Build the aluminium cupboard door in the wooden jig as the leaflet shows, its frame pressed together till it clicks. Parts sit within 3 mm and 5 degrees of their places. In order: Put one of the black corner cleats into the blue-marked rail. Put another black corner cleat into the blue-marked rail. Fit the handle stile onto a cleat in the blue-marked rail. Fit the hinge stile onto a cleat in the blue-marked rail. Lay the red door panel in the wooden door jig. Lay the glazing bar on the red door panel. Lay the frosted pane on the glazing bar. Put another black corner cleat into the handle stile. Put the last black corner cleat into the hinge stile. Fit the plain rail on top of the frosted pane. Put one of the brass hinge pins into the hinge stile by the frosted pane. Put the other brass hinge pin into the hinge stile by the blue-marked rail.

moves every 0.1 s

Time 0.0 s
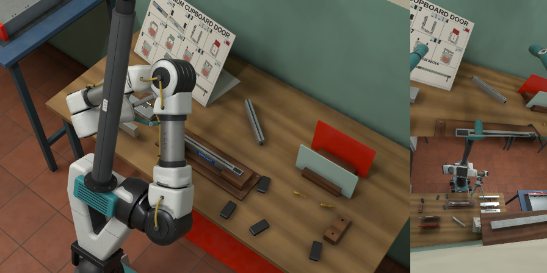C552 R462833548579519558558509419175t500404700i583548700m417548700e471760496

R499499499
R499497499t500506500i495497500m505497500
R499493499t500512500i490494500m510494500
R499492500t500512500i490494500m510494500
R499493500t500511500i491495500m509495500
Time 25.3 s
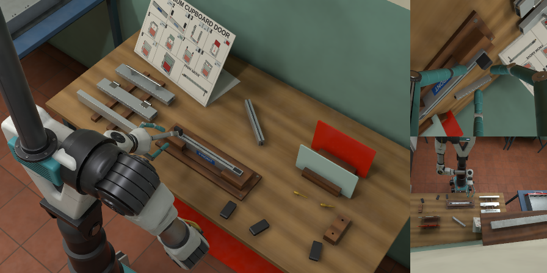C552 R462861526549562561515425565044t500471700i524514700m475514700e479836414

R536488475482476478500e556480486
R536492477484479481500e553479484
R530495482488484486500
R521497487491488490500
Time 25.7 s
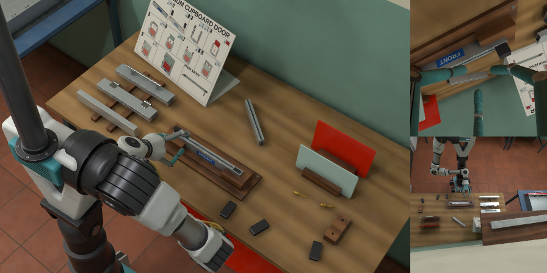C552 R473859519547563561486437576044t500471700i524514700m475514700e495830409

R512498493
hold
R502499499499499498500
R500499499
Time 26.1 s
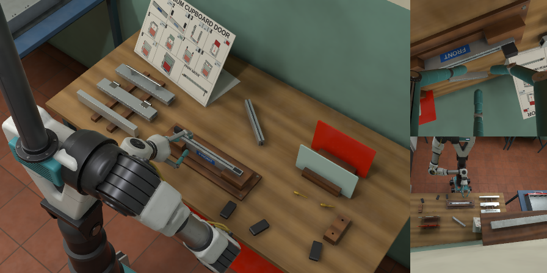C552 R475859518547564561480440578044t500471700i524514700m475514700e499828408

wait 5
R499500500
hold
hold
hold
hold
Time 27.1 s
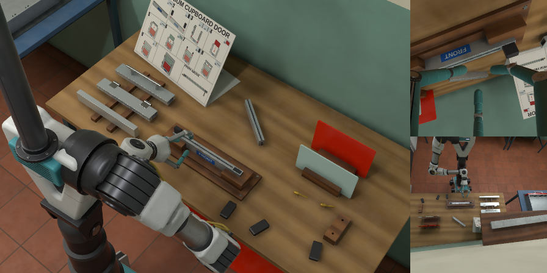C552 R475859518547564561480441578044t500471700i524514700m475514700e499828408

B501506499
B503516497
B505529495
B507540494
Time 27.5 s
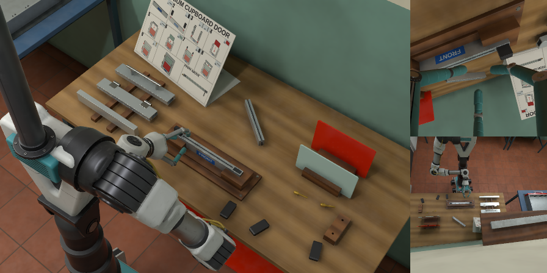C552 R472859522548564561481440578044t500471700i524514700m475514700e495829411

B509550492
B511557491
B512562490
B513565490
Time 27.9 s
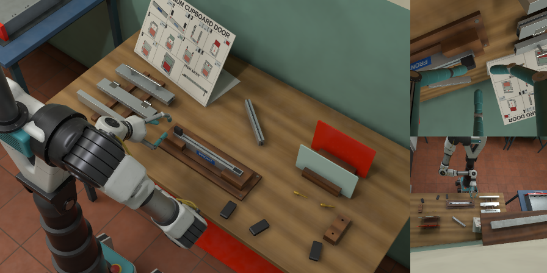C552 R455859538549564559483441579044t500471700i524514700m475514700e477829426

B513567489
B513566489
B512562490
B511557491
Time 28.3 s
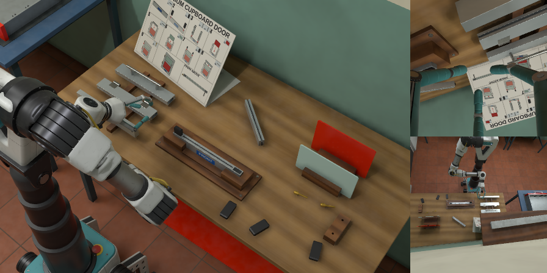C552 R439859556551564558485441579044t500471700i524514700m475514700e458828443

B509550492
B508540493
B506529495
B503518497
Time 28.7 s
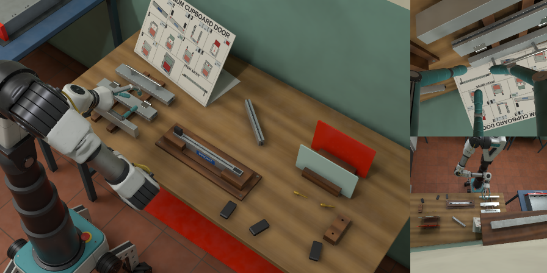C552 R429859567552564556486441580044t500471700i524514700m475514700e446828453

hold
hold
hold
hold
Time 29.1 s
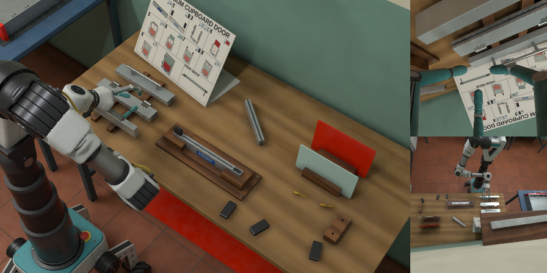C552 R430859566552564557487441579044t500471700i524514700m475514700e445828454

hold
R509498493496495495500 B500500500
R522498483491488490500
R540497470485480484500
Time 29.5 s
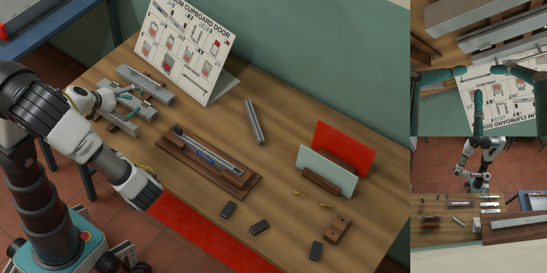C552 R432859565552564557481444581044t500471700i524514700m475514700e447827453

R553497458480474480500e563447454
R560498450478471478500e566434445
R562498446477470477500e562424440
R561499442478470477500e551419436
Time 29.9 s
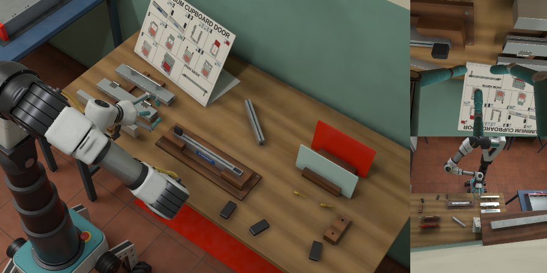C552 R451859549549566557444473579044t500471700i524514700m475514700e466809437

R558499440478470477500e540415435
R557499438479470477500e529412435
R555500436479470477500e519411437
R553501435480470477500
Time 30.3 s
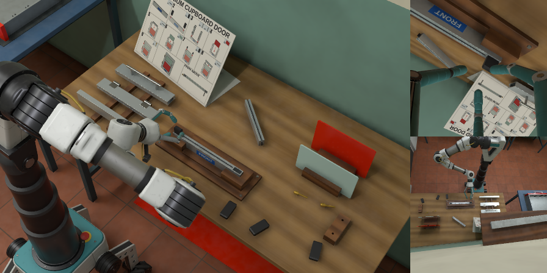C552 R467859532547567557422502562044t500471700i524514700m475514700e476784417

R550502433480470477500
R548502431480470477500
R546503429480470478500
R544504427481470478500
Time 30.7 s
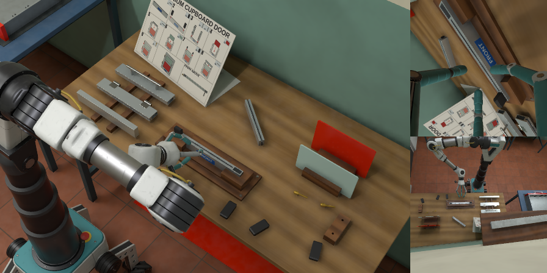C552 R483861508545568557411536527044t500471700i524514700m475514700e475759401

R542505427481469477500
R539507425481468477500
R537509424480467476500
R535512424479466475500
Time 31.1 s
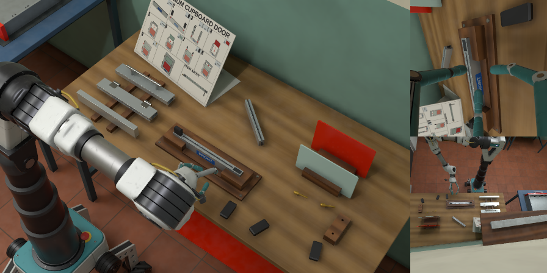C552 R494862488543569558418557493044t500471700i524514700m475514700e471740394

R532516426478465474500
R526519438480466476500
R521521454482470479500
R514519473486476483500
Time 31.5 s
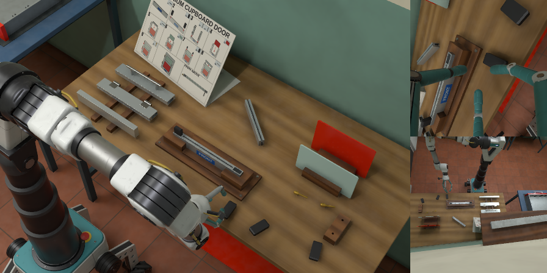C552 R502868468540571558444569454044t500471700i524514700m475514700e469734392

R509517488490483488500
R504510497494490492500
R501505501497495496500
hold
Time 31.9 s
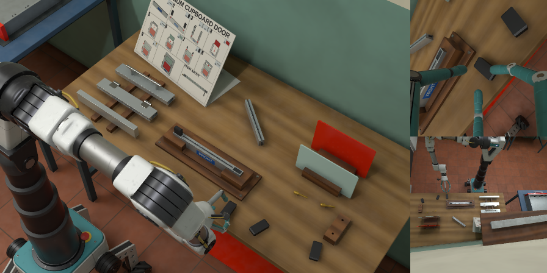C552 R505873464539572557459570441044t500471700i524514700m475514700e470736392

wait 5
R498498502
hold
hold
hold
R502509505
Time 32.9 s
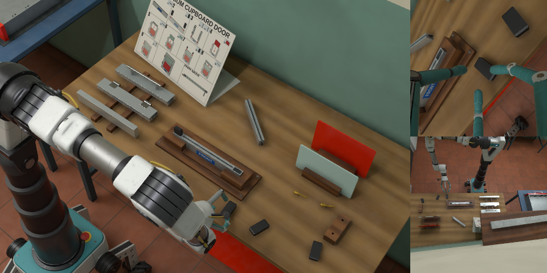C552 R505873465539572557460569440044t500471700i524514700m475514700e470736393

R506519509
R509527513
R509528514
R507524513
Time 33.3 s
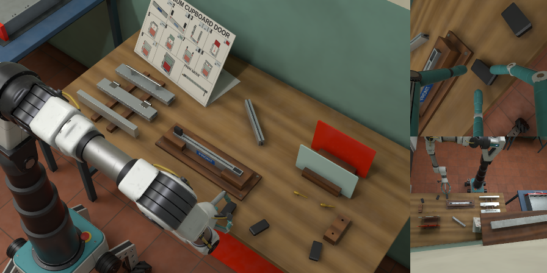C552 R507880468539572558460570440044t500471700i524514700m475514700e472743395

R505520511500500500500
R503514508
R502510506
hold
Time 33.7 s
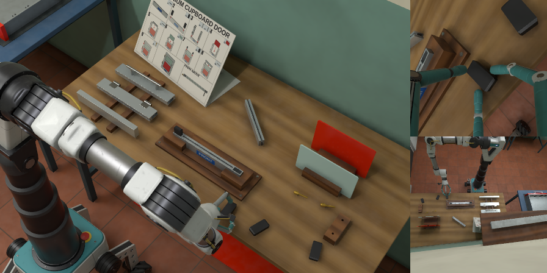C552 R509885470539572558460569440044t500471700i524514700m475514700e473749397

R499502503
hold
R498499501
hold
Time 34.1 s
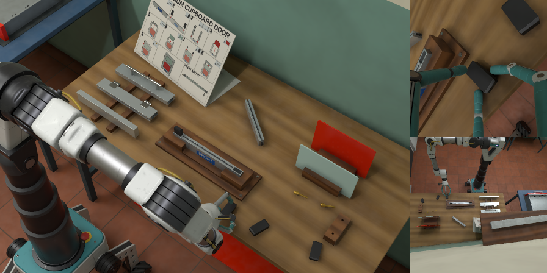C552 R509886471539572558460569440044t500471700i524514700m475514700e473750397

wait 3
R498498500
hold
hold
Rt500513500i480488498m520489498
hold
Ri480488497m520489497
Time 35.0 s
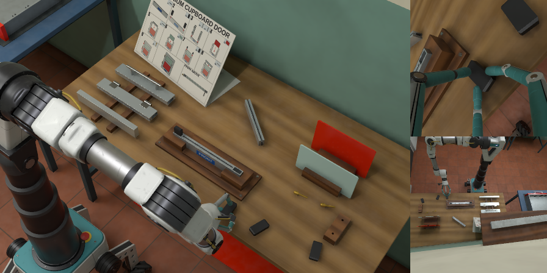C552 R509886471539572558460569440029t500479700i519509700m481509700e473750397

Ri474491493m526491493
Ri475494492m526493492
Ri475496493m526495493
Ri475497493m525497493
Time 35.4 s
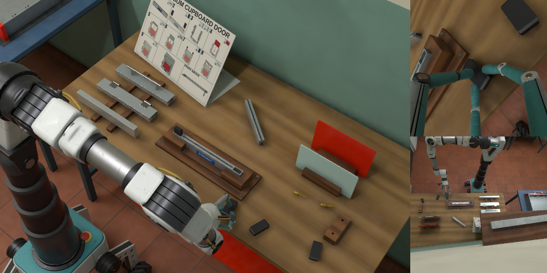C552 R509886471539572558460569440022t500484700i518503701m482503701e473750397

hold
Rm525496492
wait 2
R498496500
R498492500
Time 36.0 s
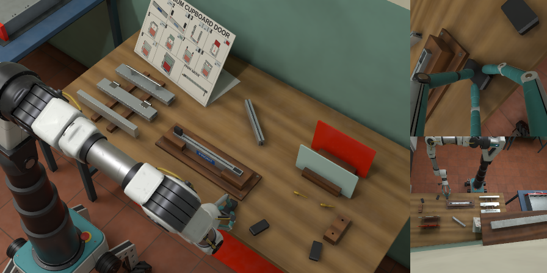C552 R509886471539572558460569440022t500484700i518503701m482503701e473750397

R498486500
R498480501
R498473501
R498467501501502502500
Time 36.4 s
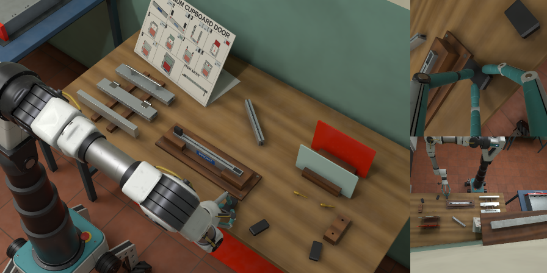C552 R509882471539572558460569440022t500484700i518503701m482503701e473746396

R497465501506512510500
R496466502513524519500e491477490
R495471504517533526500
R494477505520538529500
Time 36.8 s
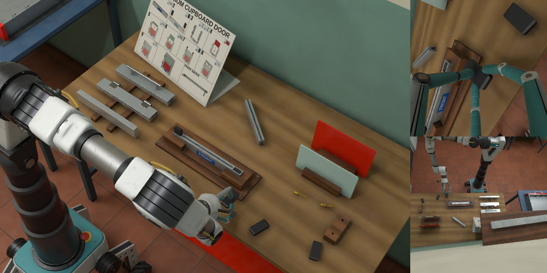C552 R509871471539572557440567457022t500484700i518503701m482503701e470738393

R494481507521539531500
R494484508521540531500
R495485511521540531500
R494486513521540531500
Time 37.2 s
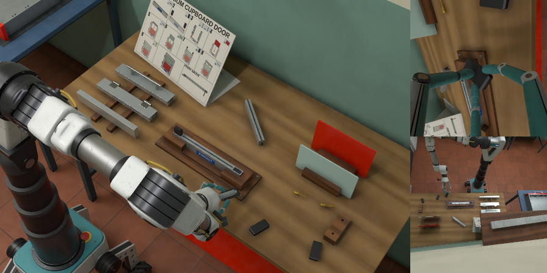C552 R508866473540572557412547502022t500484700i518503701m482503701e468735391

R496487514521540531500
R496487515522540531500
R498488517522540531500
R499489519522540531500
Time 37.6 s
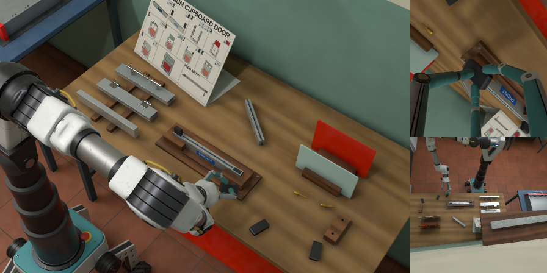C552 R508863477541571557413512548022t500484700i518503701m482503701e468734391

R501490522522540531500
R503490524522540531500
R504491525522540531500
R506492527522540531500
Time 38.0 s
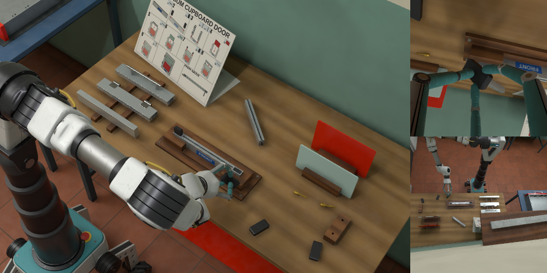C552 R509860482542571556438477575022t500484700i518503701m482503701e468736391

R508494529522540531500
R509495531522540531500
R512497532522540531500
R512500532522540530500
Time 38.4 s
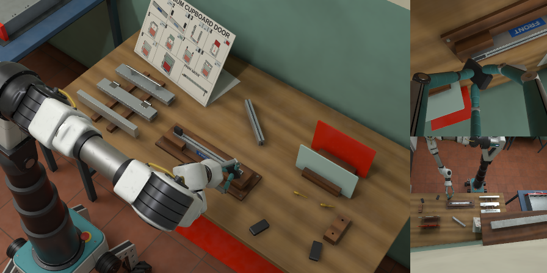C552 R513859492542572556493441581022t500484700i518503701m482503701e470740393

R511504528520536527500
R509507524518531523500
R506508516514524517500
R503507510510517512500
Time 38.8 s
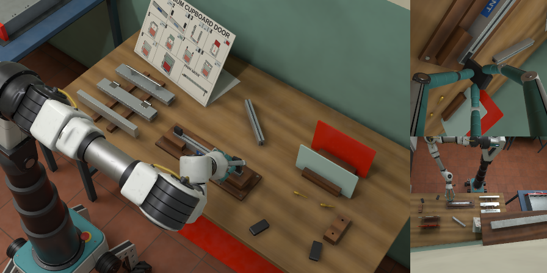C552 R516861499543571555536430562022t500484700i518503701m482503701e473746396

R501504505506510507500
hold
hold
R498498501500501501500
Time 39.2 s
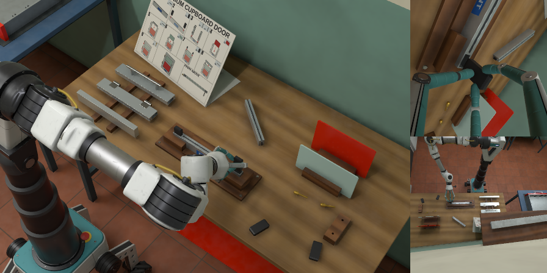C552 R517863500543571556545430555022t500484700i518503701m482503701e474748397

R498498501
hold
hold
hold
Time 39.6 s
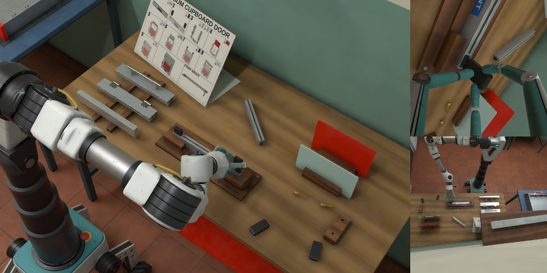C552 R517863501543571555546430555022t500484700i518503701m482503701e474748397

R499502501501500499500
R499505501502500498500
R498508501
R498510501
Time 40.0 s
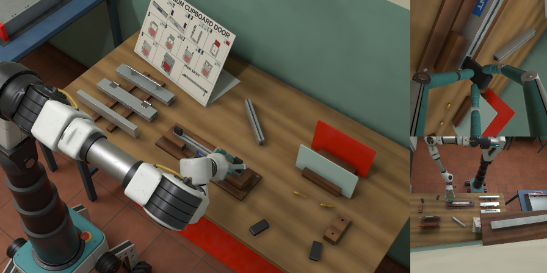C552 R517865501544570556545429554022t500484700i518503701m482503701e474749398

R498512501
R499514501
R499515501
R499516501
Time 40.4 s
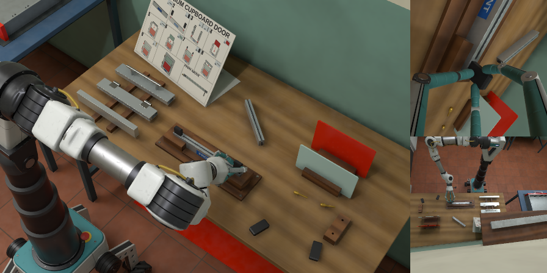C552 R517869501544570556545428553022t500484700i518503701m482503701e475752400

R498514500
R498512500
hold
hold
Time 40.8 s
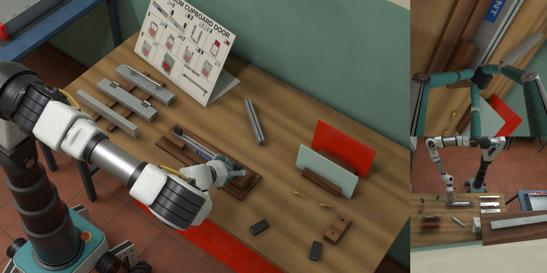C552 R517873501544570556545428553022t500484700i518503701m482503701e476755401

hold
hold
Rt500484500i515509500m485509500
Ri518510500m482510500
R499499501i518509499m482510499
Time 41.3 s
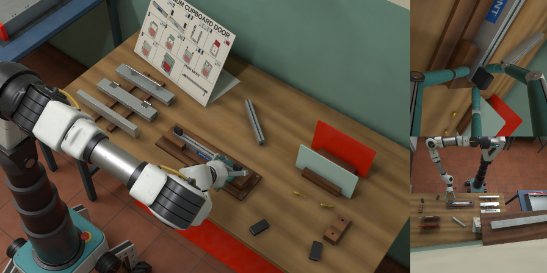C552 R517873501544570556545428553043t500475699i527510701m473510701e476755401

Rt500491500i508504500m492504500
Rt500487500i496498500m503498500
Rt500483501i493497501m507496501
Rt500480502i494497500
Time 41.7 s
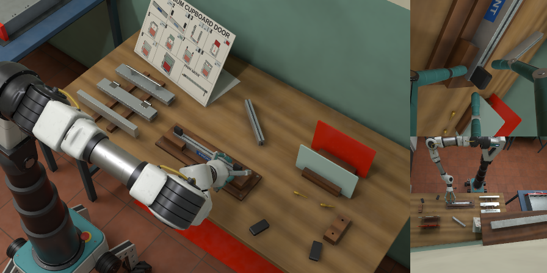C552 R517873501545569557545428553051t500471698i531511701m468512701e476755401

Rt500479503i497498500m504498500
Rt500480504
Rt500482504
Rt500484504
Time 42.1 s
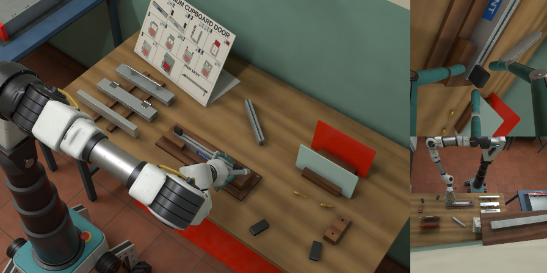C552 R518872501545569557544428553048t500468699i529509701m472510701e476755401

Rt500485504
Rt500485503
Rt500485502
Rt500503498i496505498m504504498
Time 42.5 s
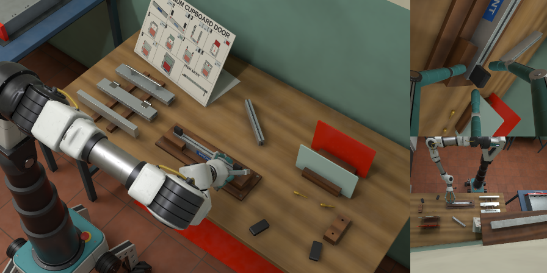C552 R517872501545569556544428553047t500469701i528509701m472510701e476755401

R497502498t500497498i501508498m499507498
R495498496t500489498i507509498m493509498
R492489492t500478500i513509500m487509500
R488483487t500475500i511507500m489507500
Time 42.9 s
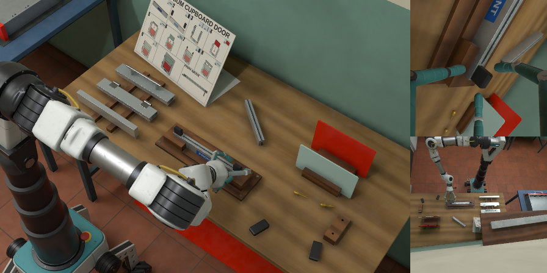C552 R517872500544570556545428553061t500466698i534519699m467519699e475754400

R483475480t500477500m493504500
R479467478499498499500t500497501
R477463487492490495500t500506501
R477463501485482490500t500508501
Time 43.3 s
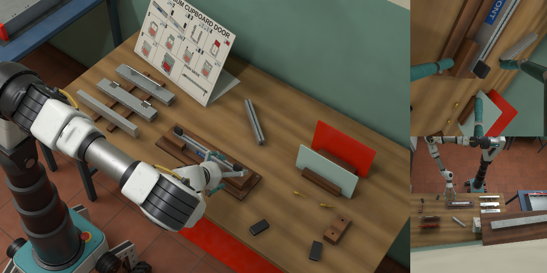C552 R511864494544570556543429556082t500449699i540523699m460523699e472745395

R479467522480475486500
R480474538478472485500
R481480550477471485500
R479485557477470486500
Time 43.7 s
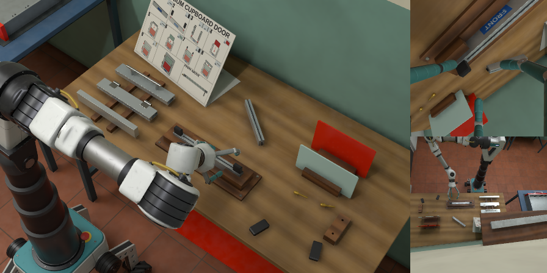C552 R506856502540576551515439578080t500453699i540523699m460523699e473743396

R477488561478470487500e513550525
R474490565477469488500e513565532
R471491569477467488500e511578543
R468491573477465488500e511579557
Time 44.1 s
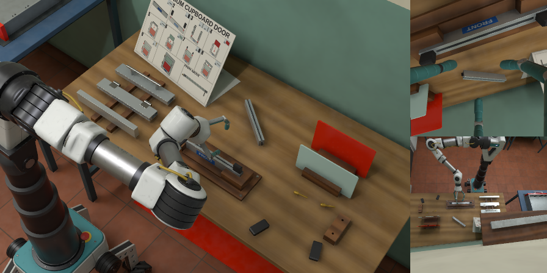C552 R500853522535582545482459590080t500453699i540523699m460523699e477761405

R465492576478463489500
R463492577478463489500
R461493577479462490500
R459493575480462490500
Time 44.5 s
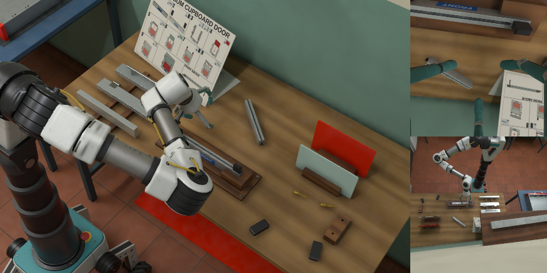C552 R491852542529588538449481584080t500453699i540523699m460523699e481783428

R457494574480461491500
R455495572481460492500
R453496571482459493500
R450497568482458494500
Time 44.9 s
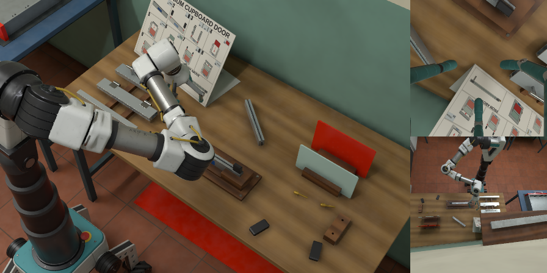C552 R477851567522593528415504553080t500453699i540523699m460523699e482789458

R447498566483457495500
R444500563483455496500
R443501560484454497500
R441504556485453499500
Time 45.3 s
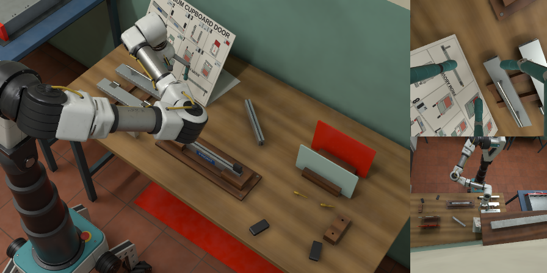C552 R461852587514597519401513508080t500453699i540523699m460523699e477787486

R440506550485452500500
R441510543486452501500
R443514537487451502500
R450518527489455503500
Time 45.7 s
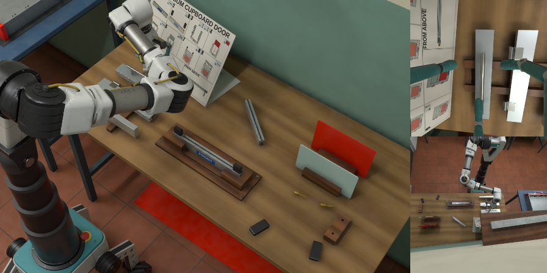C552 R445855600507599509408510463080t500453699i540523699m460523699e467783508

R460521519491460504500
R472521511494468504500
R483520505496476503500
R491514502498485502500
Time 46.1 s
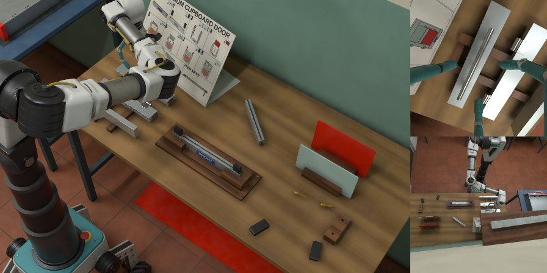C552 R433862606501600501433501426080t500453699i540523699m460523699e459782518

hold
hold
hold
hold
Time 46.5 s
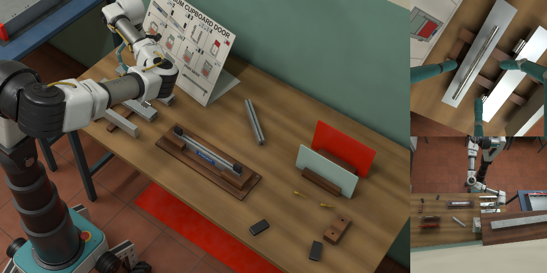C552 R432864606500600500438500421080t500453699i540523699m460523699e458783519

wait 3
R499500499
hold
hold
R499499500
hold
hold
R501500501
